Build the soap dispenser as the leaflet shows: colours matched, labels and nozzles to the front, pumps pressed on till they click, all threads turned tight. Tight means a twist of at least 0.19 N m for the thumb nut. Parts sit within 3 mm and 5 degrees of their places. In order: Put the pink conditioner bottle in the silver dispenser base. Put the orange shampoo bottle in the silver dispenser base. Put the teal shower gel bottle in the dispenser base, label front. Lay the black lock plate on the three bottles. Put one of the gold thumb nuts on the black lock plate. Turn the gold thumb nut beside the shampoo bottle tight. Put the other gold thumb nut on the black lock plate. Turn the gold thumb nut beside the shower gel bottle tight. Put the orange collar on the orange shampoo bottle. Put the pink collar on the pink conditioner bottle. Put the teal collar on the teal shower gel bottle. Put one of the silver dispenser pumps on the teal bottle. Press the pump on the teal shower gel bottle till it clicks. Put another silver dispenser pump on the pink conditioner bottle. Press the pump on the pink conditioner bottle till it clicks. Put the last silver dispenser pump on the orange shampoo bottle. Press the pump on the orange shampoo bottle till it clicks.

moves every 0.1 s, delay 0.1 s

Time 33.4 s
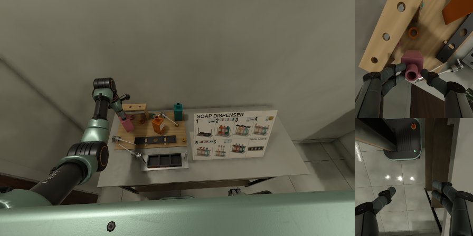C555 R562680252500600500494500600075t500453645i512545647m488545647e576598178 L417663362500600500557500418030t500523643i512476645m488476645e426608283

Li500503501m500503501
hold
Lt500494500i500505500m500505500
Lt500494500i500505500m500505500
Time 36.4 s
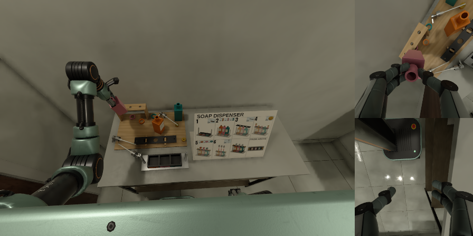C555 R562680252500600500494500600075t500453645i512545647m488545647e576598178 L416625361495595532555529422014t500514645i512484646m488482646e422613276

hold
hold
hold
B500499500
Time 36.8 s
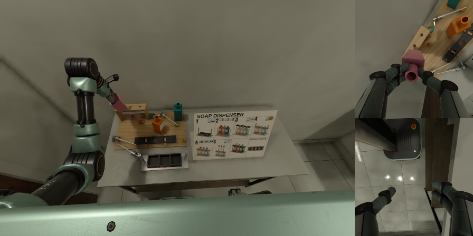C555 R562680252500600500494500600075t500453645i512545647m488545647e576598178 L417623362494594534555531423014t500514645i512484646m488482646e423613277

L501499500 B500493500
B500483500
B500470500
B500459499
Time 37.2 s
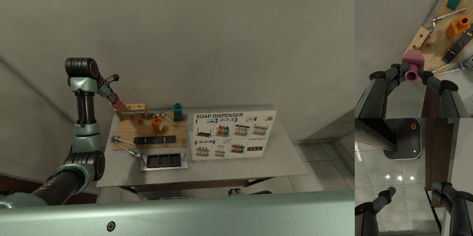C555 R563680252501600500494500600075t500453645i512545647m488545647e578598178 L418624363495594534555531423014t500514645i512484646m488482646e425613277

B499449499
B499441499
B499435500
B500432499
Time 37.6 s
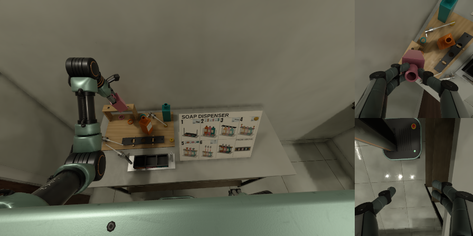C555 R563680252501600500494500600075t500453645i512545647m488545647e578598178 L418623362494594534555531422014t500514645i512484646m488482646e424613277

B500430499
B500431499
B499434500
B499439499
